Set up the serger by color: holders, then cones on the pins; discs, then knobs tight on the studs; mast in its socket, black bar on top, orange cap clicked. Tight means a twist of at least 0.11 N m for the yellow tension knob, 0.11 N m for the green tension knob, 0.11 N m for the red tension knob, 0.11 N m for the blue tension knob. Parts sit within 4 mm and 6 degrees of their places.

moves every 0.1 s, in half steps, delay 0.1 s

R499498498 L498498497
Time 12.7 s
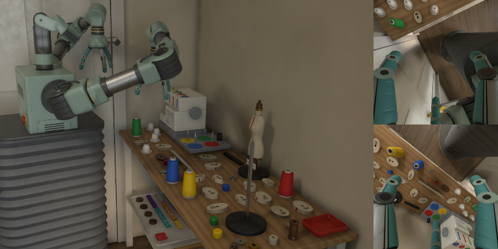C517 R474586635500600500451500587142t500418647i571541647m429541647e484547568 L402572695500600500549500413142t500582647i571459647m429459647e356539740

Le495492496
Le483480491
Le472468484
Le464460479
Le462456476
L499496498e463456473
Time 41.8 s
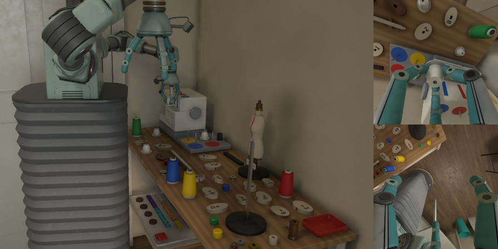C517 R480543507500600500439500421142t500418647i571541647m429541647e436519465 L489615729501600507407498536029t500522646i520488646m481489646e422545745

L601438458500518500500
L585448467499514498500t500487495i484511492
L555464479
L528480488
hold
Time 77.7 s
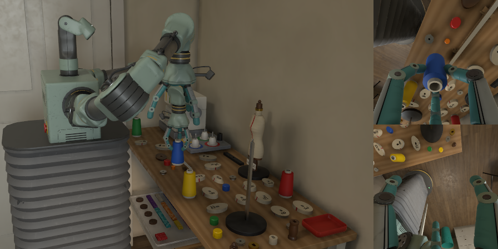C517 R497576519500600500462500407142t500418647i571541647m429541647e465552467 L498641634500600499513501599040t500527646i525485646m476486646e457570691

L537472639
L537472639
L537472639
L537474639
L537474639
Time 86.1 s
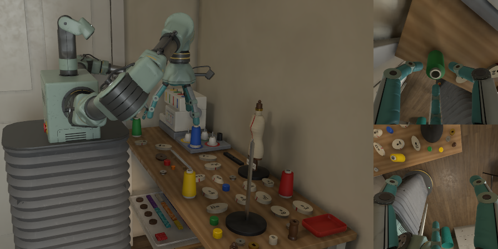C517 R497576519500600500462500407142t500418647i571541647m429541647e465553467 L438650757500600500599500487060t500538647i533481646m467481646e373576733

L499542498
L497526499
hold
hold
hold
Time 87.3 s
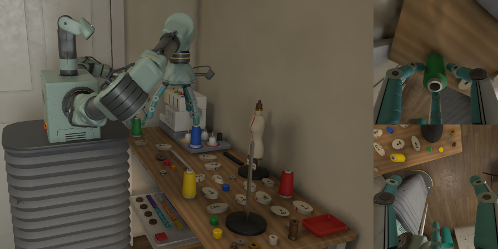C517 R497576519500600500462500407142t500418647i571541647m429541647e465553467 L438656757500600500599500487049t500532647i528483646m471484646e374578734

Lt500495500i496502500m504502500
Lt500495500i496502500m504502500
Lt500499500i501500500m504502500
Lt500496498i495503498m504503498
Lt500491496i488508495m511507495
Lt500485494i480511491m518510492
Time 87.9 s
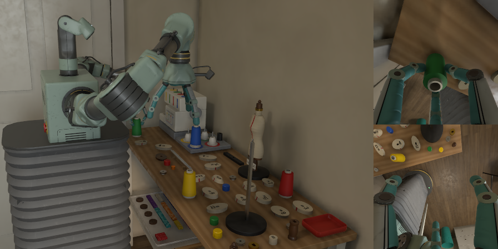C517 R497576519500600500462500407142t500418647i571541647m429541647e465553467 L438656757500600500599500487042t500528646i526485646m475485646e374578734

Lt500485494i480511491m518510492
L499492498
L499472498m518510492
L501446495500502500500
L509426472500512500500
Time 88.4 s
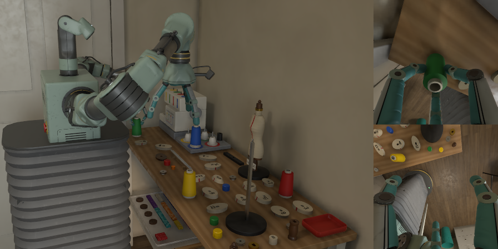C517 R497576519500600500462500407142t500418647i571541647m429541647e465553467 L438655757500600500599500487040t500527646i525485646m475486646e373577734

L518416445500520500500
L528424415500526500500
L536434397500524500500
L540446385500524500500
L542454384500522500500
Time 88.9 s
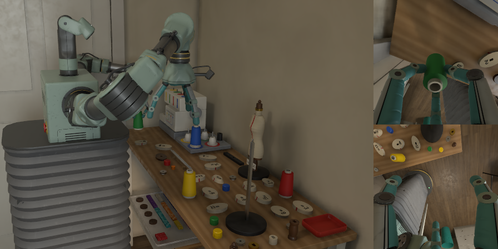C517 R497576519500600500462500407142t500418647i571541647m429541647e465553467 L442641745500600500597500474040t500527646i525485646m475486646e374573733

L537460394498522501500
L530468414498518501500e534474498
L517478443498512501500e527478498
hold
hold
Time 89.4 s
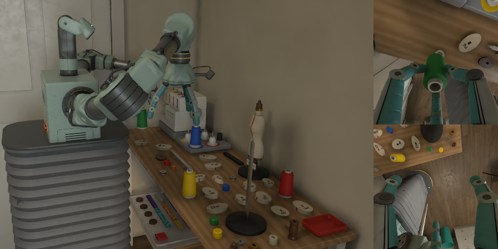C517 R497576519500600500462500407142t500418647i571541647m429541647e465553467 L449635728500600500593500463040t500527646i525485646m475486646e379569733

hold
hold
B500500499
B503501490
Li482512492m519509492 B508501473
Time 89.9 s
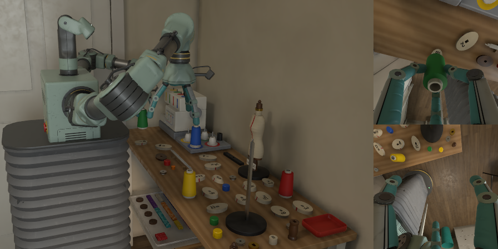C517 R496576518500600500462500408142t500418647i571541647m429541647e464553467 L450635727500600500592500462040t500527646i525485646m475486646e380568733

B514502454
B518502440
B520503434
B520502436
B516502446
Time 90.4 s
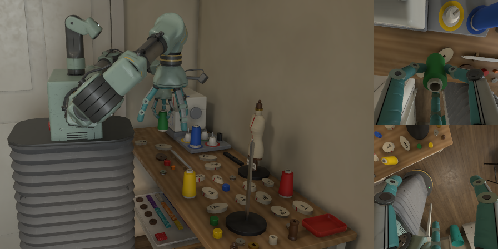C517 R489576504500600500445500417142t500418647i571541647m429541647e447553459 L483635717499600500583500445040t500527646i525486646m476486646e416568737

B511501462
hold
hold
hold
hold
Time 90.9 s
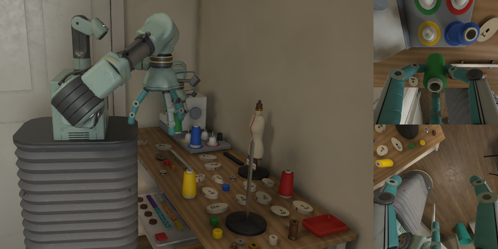C517 R485576499500600500439500421142t500418647i571541647m429541647e440553457 L493634712500600500579500439040t500527646i525486646m476486646e427568736

Lt500486495i480510492
hold
hold
hold
hold
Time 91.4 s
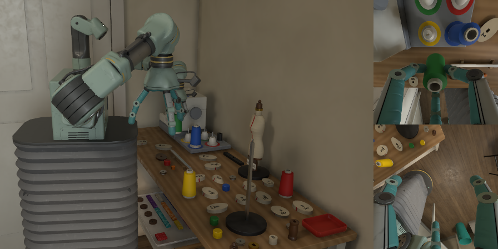C517 R485576499500600500439500421142t500418647i571541647m429541647e441553457 L494635712500600500579500439040t500526646i525485646m476486646e428568736

L508472505500506500500
L523450514500514500500
L556442532500520500500
L585452549500522500500
L608472563500522500500
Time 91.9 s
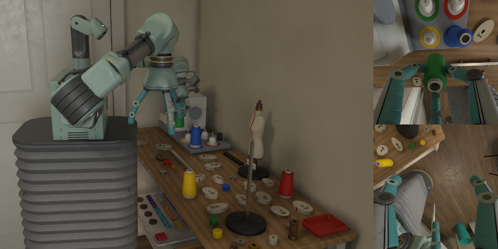C517 R485576499500600500439500421142t500418647i571541647m429541647e441553457 L500628716500600500574500433040t500526646i525485646m476486646e432565734

L618490569500522500500
L620502572501522497500
L619508571501520497500
L605508563501518497500
L587508552501516497500
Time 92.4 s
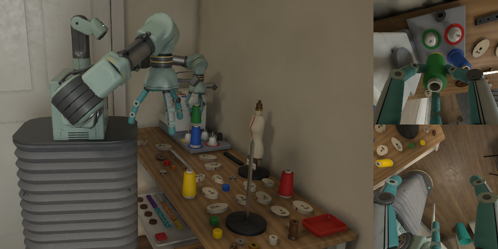C517 R485576499500600500439500421142t500418647i571541647m429541647e441553457 L523628729499600499564500423040t500526646i525485646m476486646e453563724

L557504533
hold
hold
hold
L497496499502500499500
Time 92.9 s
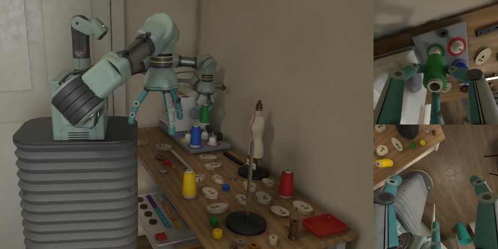C517 R485576499500600500439500421142t500418647i571541647m429541647e440553457 L530629734500600500561500420040t500526646i525485646m476486646e461565719

hold
hold
L498510501
L501522502
L499540503
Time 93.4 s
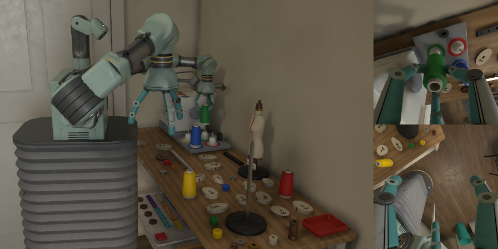C517 R485576499500600500439500421142t500418647i571541647m429541647e441553457 L531630734500600500560500420040t500526646i525485646m476486646e461566719

L500552500
L497560499
L497562499
L496562500
L497558499
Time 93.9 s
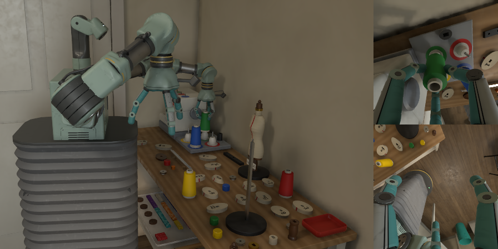C517 R485576499500600500439500421142t500418647i571541647m429541647e441553457 L531641734500600500561500420040t500526646i525485646m476486646e462572719

L497548499
L497534499
L497518499
hold
L497500499
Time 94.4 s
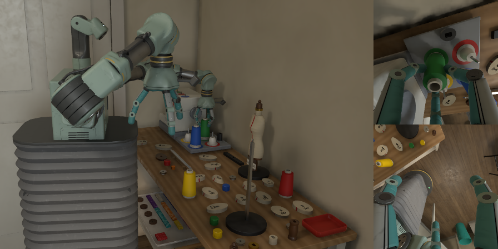C517 R485576499500600500439500421142t500418647i571541647m429541647e441553457 L531649734500600500561500420040t500526646i525485646m476486646e463576719

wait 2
Lt500493498i490506496m509505497
Lt500499500i499500500m501500500
Lt500501500i501499500m499499500
Lt500502500i502499500m498499500
Lt500504500i503498500m497498500
Lt500509500i507496500m493496500
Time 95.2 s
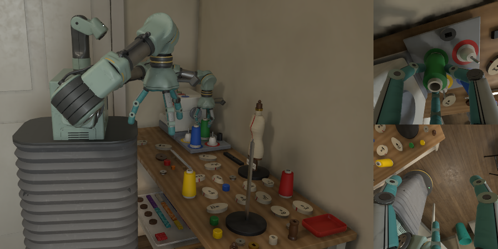C517 R485576499500600500439500421142t500418647i571541647m429541647e441553457 L531649734500600500561500420045t500529647i527484646m473484646e463576719

Li505497500m494497500
hold
hold
hold
L497482499
L497454499
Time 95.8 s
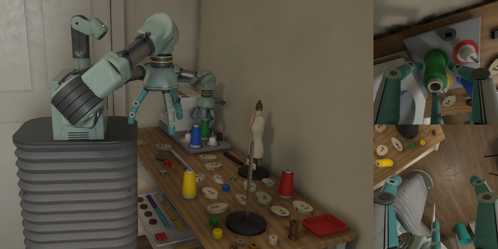C517 R485576499500600500439500421142t500418647i571541647m429541647e441553457 L531649734500600500561500420059t500537647i532481647m467481646e463576719

L496426489500502500500
L492408467500506500500
L486416434500510500500
L481440399500512500500
L478468371500514500500
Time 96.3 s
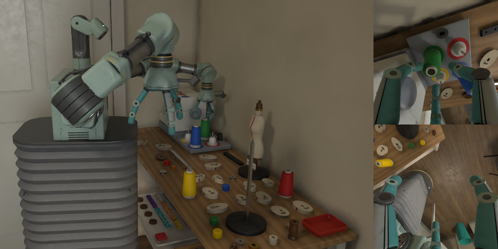C517 R485576499500600500439500421142t500418647i571541647m429541647e441553457 L530636729500600500558500419059t500537647i533481647m467481646e459567721

L476490356500514500500
L475498349500514500500
L474504348498514501500e514484485
L474504348498514501500e526488477
L474504348498514501500e534488470
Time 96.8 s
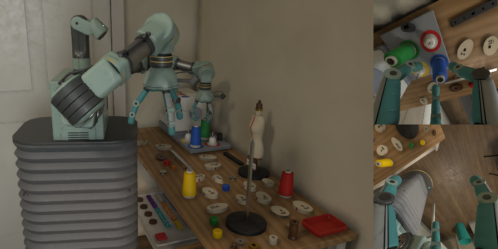C517 R485576499500600500439500421142t500418647i571541647m429541647e441553457 L526634701500600501550500414059t500537647i533481647m467481646e459564720

L474504348498514501500
L475504349500514500500
L475504349500514500500
L475504349500514500500
L475504349498514501500
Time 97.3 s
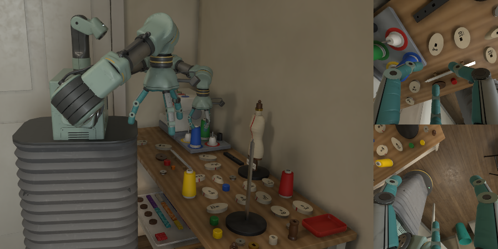C517 R485576499500600500439500421142t500418647i571541647m429541647e441553457 L522635672500600501542501409059t500537647i533481647m467481646e468562712

L473504350498514501500
L475504349497514499500
L473504350497514499500
L475504349499514498500
L473504350500514500500
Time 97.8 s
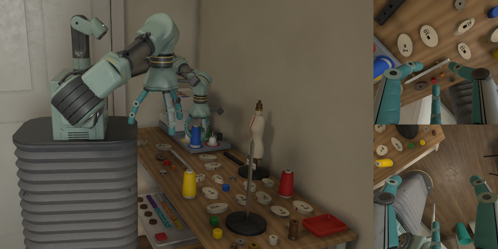C517 R485576499500600500439500421142t500418647i571541647m429541647e441553457 L518636642500600500533500406059t500537647i533481647m467481646e480562697

L475504349500514500500
L473504350498514501500
L473504350498514501500
L473504350498514501500
L473506350499514498500
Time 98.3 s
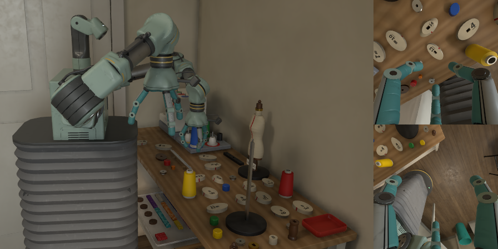C517 R485576498500600500439500421142t500418647i571541647m429541647e441552457 L513638613500600500524500403059t500537647i533481647m467481646e491563675

L473510350499514498500
L477520365499514498500
L480530389500514500500
L485534425500512500500
L491524458
